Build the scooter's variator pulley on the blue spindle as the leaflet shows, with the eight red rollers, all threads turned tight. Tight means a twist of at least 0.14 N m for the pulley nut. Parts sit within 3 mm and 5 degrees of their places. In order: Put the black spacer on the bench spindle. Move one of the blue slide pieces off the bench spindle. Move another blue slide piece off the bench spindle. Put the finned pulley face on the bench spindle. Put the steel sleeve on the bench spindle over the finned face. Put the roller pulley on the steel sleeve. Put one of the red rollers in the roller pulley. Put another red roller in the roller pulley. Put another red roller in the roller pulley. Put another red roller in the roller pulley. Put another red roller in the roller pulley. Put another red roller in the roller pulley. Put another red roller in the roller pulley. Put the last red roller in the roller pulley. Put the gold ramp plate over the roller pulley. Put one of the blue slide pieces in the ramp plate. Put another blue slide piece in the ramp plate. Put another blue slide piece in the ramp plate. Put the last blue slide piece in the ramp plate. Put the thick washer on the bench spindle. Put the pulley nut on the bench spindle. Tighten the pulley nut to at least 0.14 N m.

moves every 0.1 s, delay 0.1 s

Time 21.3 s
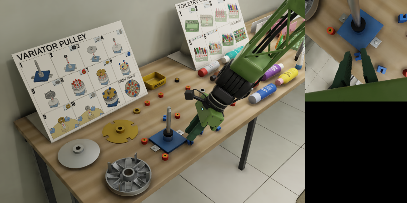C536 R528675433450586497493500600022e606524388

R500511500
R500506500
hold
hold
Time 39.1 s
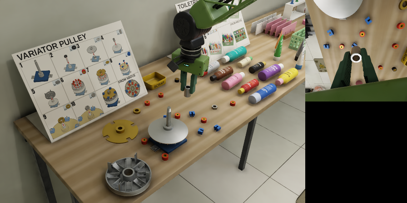C536 R530653465500600500416500554023e596523397

R475476456
R476477457
R478482462
R482489469
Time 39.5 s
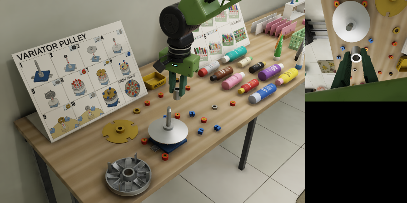C536 R520643446500600500416500554023e594516383

R489499481
R495506491
R498506498
hold
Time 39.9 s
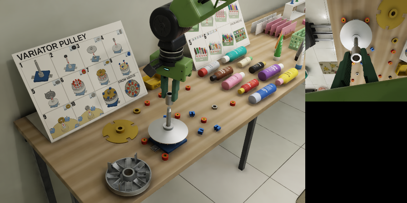C536 R514641437500600500416500554023e591515378

R500500500
hold
hold
hold
R500505500
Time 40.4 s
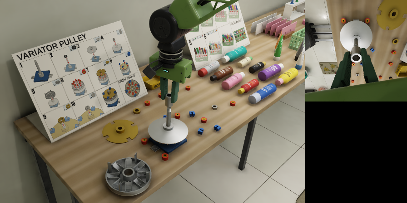C536 R514642437500600500416500554023e591515378

R501511500
R501515500
R500515500
R500518500
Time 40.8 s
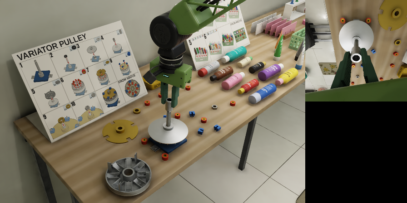C536 R515646437500600500416500554023e590517379

R500523500
R500527500
R500527500
R500521500
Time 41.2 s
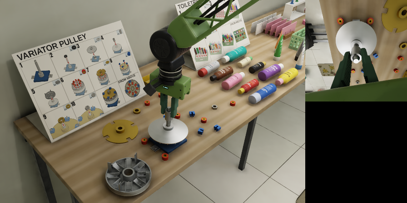C536 R514657437500600500416500554023e586521381

R500513500500500500510
R500506500500500500508
hold
hold
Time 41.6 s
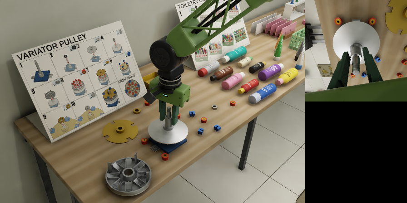C536 R514662437500600500416500554031e584524383

hold
hold
R500491500
R499483498
R493481490
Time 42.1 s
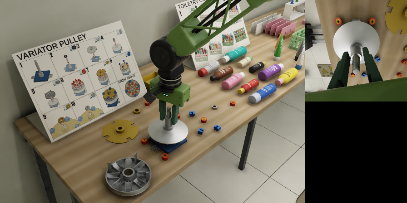C536 R514661437500600500416500554031e585523383

R486489480500500500511
R477498468
R471506459
R467511455
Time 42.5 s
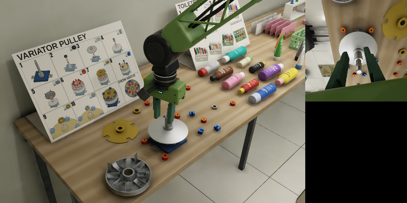C536 R509655429500600500416500554041e583521377

R468511454
R468510455
R468511456
R472514461
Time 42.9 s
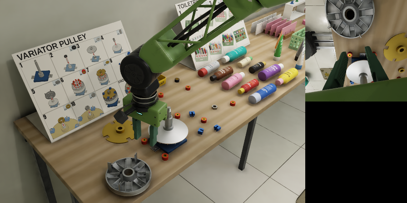C536 R495660410500600500416500554042e574524367

R478515468
R487515481
R494513492
R499507498
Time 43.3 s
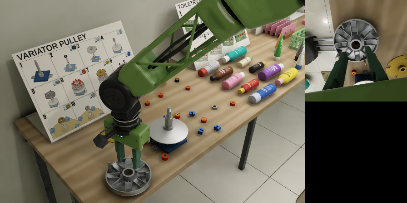C536 R485666396500600500416500554042e566528360

hold
hold
hold
R500506501
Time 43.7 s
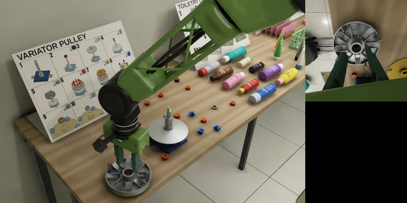C536 R485668396500600500416500554042e565529360

R500512501
R499516501
R500515500
R500513500
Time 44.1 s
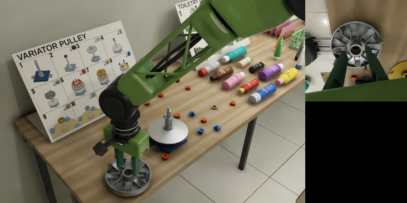C536 R485672396500600500416500554042e563531361

R500509500
R500504500
hold
R500500500500500500481
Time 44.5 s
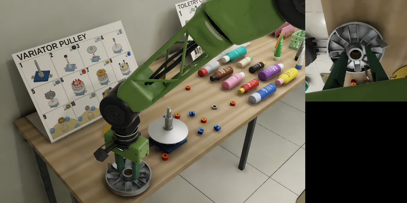C536 R485676396500600500416500554042e562533362

hold
hold
hold
R500498500
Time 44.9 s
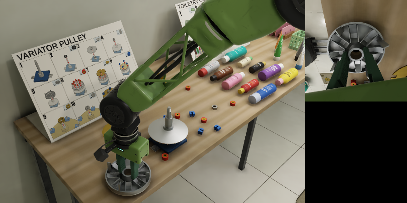C536 R485676396500600500416500554033e562533362

R500490500
R501479501500501500500
R506466507500504500500
R511457515500507500500
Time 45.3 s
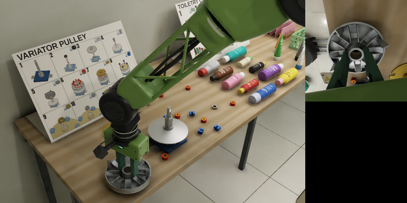C536 R485672396500600500416500555033e563531361

R516453523500509500500
R519454527500511500500
R520456529500512500500
R521458530500512500500
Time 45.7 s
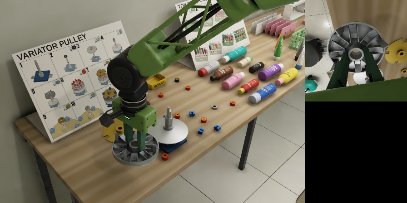C536 R491654405500600500424500565033e574521363

R524463533500513500500
R527470538500513500500
R529479541500513500500
R529488542500512500500
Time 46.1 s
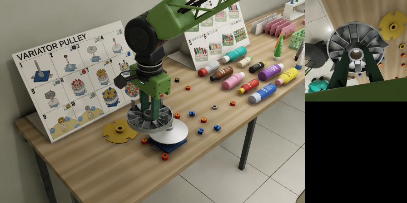C536 R502638419500600500438500578033e585514367

R526497538500511500500
R522503530500508500500
R513508518501505500500
R506510508
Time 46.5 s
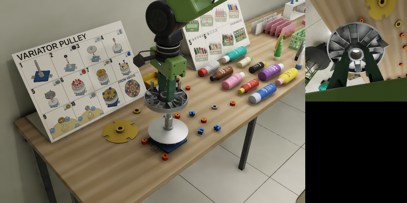C536 R513636435500600499451500587033e592513376

R501506502
hold
hold
hold
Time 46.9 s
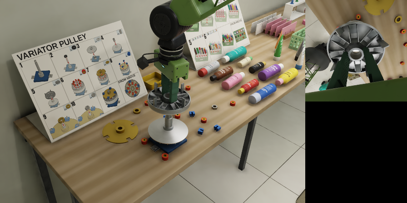C536 R514639437500600500452500588033e592514377

R501507500
R501516500500501500500
R501523500
R500523499
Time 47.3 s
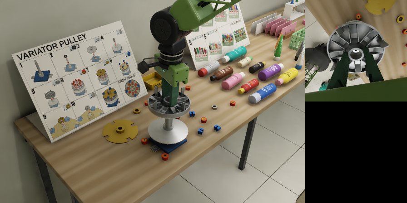C536 R514644437500600500453500588033e591515378

R500518500
R500514500
R501516500
R500520500
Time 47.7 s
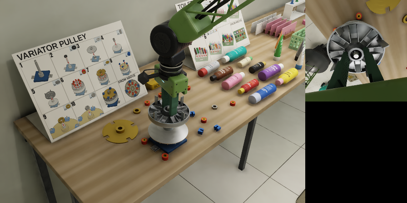C536 R515652437500600500453500588033e588519380

R500517500
R500512500500500500510
R500506500500500500508
hold
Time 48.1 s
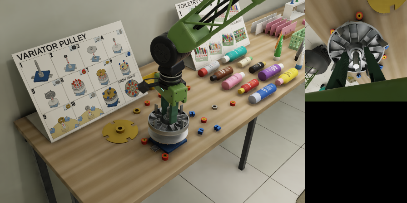C536 R515659437500600500453500588041e585522382

hold
hold
hold
hold
R501492500
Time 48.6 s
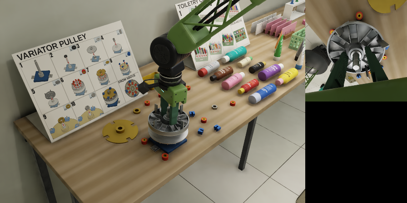C536 R514659437500600500453500588041e585522382

R503484502499498502500
R509482510496493506500
R516487519493487510487
R520492523491484512500
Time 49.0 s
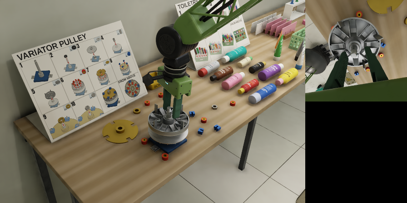C536 R517654440494600496447500585041e589520383

R521494522491484513500
R521497523489483513500
R522497525487482512500
R521500526485480512500
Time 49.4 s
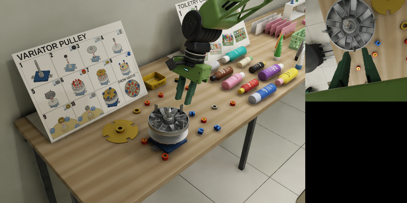C536 R526651449479595478428500569028e600519394

R516506526482477513500
R509513526480476513500
R500520522480478510500
R494522516482480507500
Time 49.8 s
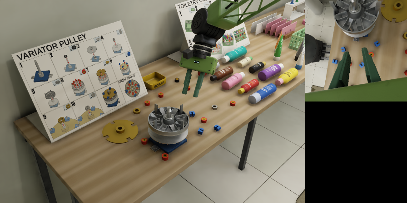C536 R532655461475581447409500542028e604534414

R489524512484482505500
R487524511485484504500
R487524508486485502500
R488527506487487501500
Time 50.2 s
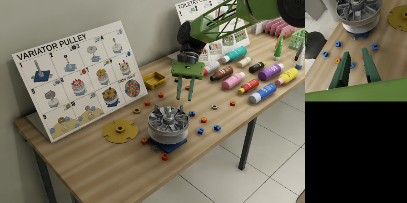C536 R528664466486565425402499518028e596561431

R490526502489489501500
R494519499493494500500
R497512497
R500505497500499500500
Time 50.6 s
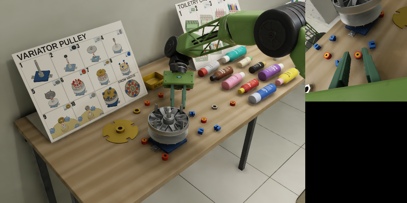C536 R524673467495554416400500506028e588583438

R500502499
hold
hold
R499506497
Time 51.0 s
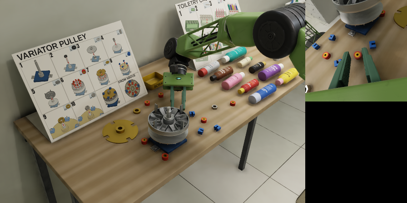C536 R524674467496555416400500505028e587584438

R499511494
R499513494
R500509495500500500482
R500505497
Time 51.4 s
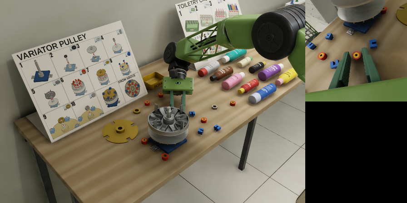C536 R524678465496555416400500505028e587585438

R500502499
hold
R500499500
R500491500
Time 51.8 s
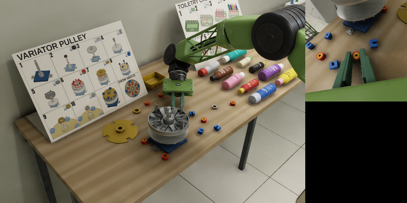C536 R524678464496555416400500505019e586585437

R498482499502500500500
R490473497511497499500
R482469493521495499500
R475467490529493500500
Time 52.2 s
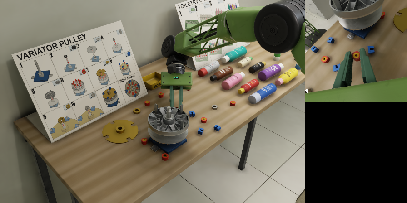C536 R521670464498563422400500503019e586579434

R472467491533491501500
R469467490535491502500
R470467489536491503500
R474471485536491505500
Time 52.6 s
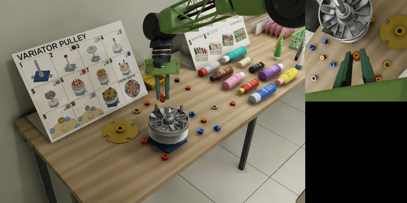C536 R509656459504591460400500490019e581553413

R479478480535491506500
R486486475533492506500
R492493472531493506500
R497499472526493506500
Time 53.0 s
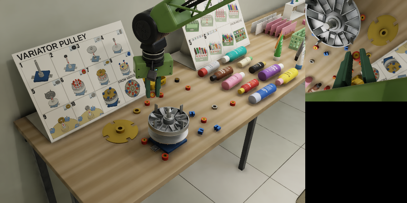C536 R502648450498600508402500478019e582529388

R500501474521494506500
R501503478517496505500
R501504480514496504500
R501504483512497504500
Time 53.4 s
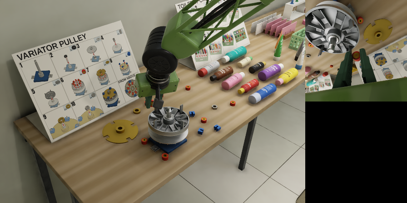C536 R501649440488592537405500470019e584517371

R501505486511497504500
R500507487509497503500
R500509490506498502500
R500510494503499501500
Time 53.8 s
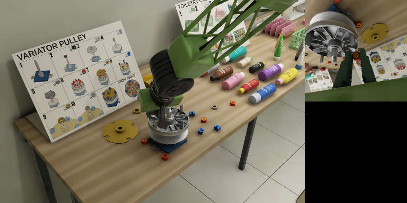C536 R501651434482585549406500466019e583514364

R500508498
R500504500501500500500
hold
hold
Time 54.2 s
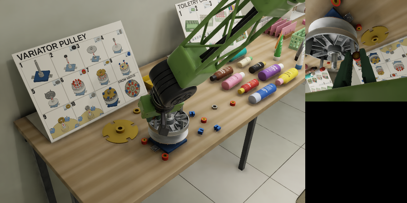C536 R501654433481584551406500465019e581515363

hold
hold
R500505501
R501510501
R500512500
